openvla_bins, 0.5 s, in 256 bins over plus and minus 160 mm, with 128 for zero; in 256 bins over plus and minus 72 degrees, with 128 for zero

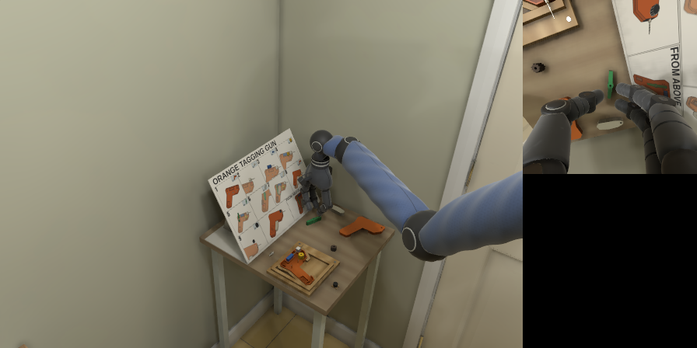R 191 117 1601, 0 83 56, -51 -48 71, 18, tips 0 -21 177, 15 20 178, -15 20 178. Base. Camera 1056, -1 -83 -56

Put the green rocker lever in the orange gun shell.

126 149 142 129 127 128 30 128 128 128 128 128 128 128 128 128 128 128 128
